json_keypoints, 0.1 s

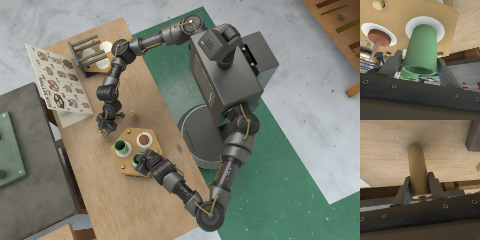R 686 -62 77, 56 26 -79, -42 91 0, 33. L 534 173 216, 39 -47 -79, 77 64 0, 71. Base. Camera 420 487 1495, -11 -31 -94, -93 37 -2
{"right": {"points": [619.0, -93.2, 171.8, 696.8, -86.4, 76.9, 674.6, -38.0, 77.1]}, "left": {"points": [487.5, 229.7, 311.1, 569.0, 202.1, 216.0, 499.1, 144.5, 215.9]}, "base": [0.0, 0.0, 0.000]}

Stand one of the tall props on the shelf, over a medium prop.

{"right": {"points": [619.2, -95.0, 212.1, 690.3, -71.4, 117.8, 680.9, -52.5, 117.8]}, "left": {"points": [476.2, 243.2, 337.2, 557.2, 214.2, 242.0, 486.3, 157.8, 242.0]}}
